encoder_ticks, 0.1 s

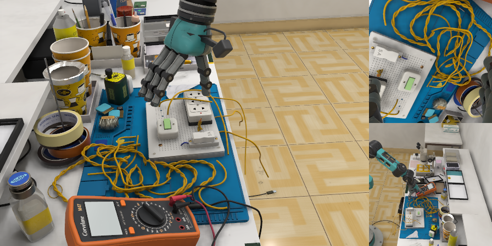R joints -24 50 80 -18 39 -43, 549 315 160, 6 28 -96, 18 94 29, 106, tips 0 -64 122, 19 62 123, 0 62 123, -19 62 123. Camera 152 728 500, 56 -59 -58, -74 -67 -3
1780,2613,2957,1846,2494,1560,106,0,-64,122,19,62,123,0,62,123,-19,62,123

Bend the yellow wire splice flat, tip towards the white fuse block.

1826,2679,2906,1814,2460,1553,106,0,-64,122,19,62,123,0,62,123,-19,62,123
